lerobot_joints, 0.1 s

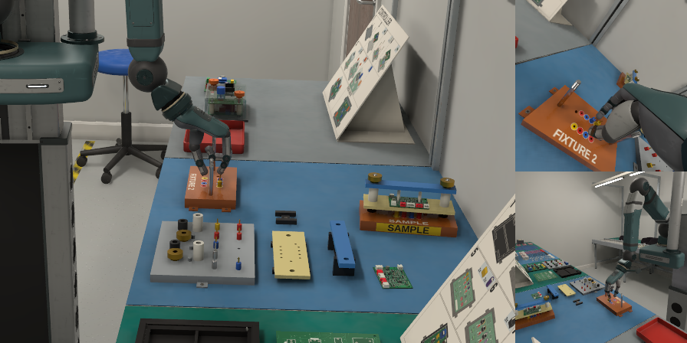R joints -81 43 134 -39 0, 112 438 53, 1 8 -100, 15 99 8, 8, tips 15 30 125, 15 62 125, 7 43 74. Torso joints 748. Base. Camera 1737 320 679, -93 12 -36, 11 99 4
{"j1.pos": -81.2, "j2.pos": 42.9, "j3.pos": 134.4, "j4.pos": -38.7, "j5.pos": 0.0, "grip.pos": 8, "thumb_x.pos": 14.9, "thumb_y.pos": 29.8, "thumb_z.pos": 124.8, "index_x.pos": 15.3, "index_y.pos": 62.4, "index_z.pos": 124.6, "middle_x.pos": 6.6, "middle_y.pos": 43.2, "middle_z.pos": 73.9, "t1.pos": 747.6, "forward.pos": 0.0, "left.pos": 0.0, "turn_left.pos": 0.0}

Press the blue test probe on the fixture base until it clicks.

{"j1.pos": -81.2, "j2.pos": 42.2, "j3.pos": 134.7, "j4.pos": -37.5, "j5.pos": 0.0, "grip.pos": 10, "thumb_x.pos": 14.7, "thumb_y.pos": 30.0, "thumb_z.pos": 124.8, "index_x.pos": 14.5, "index_y.pos": 64.8, "index_z.pos": 125.7, "middle_x.pos": 5.8, "middle_y.pos": 43.4, "middle_z.pos": 73.3, "t1.pos": 747.2, "forward.pos": 0.0, "left.pos": 0.0, "turn_left.pos": 0.0}
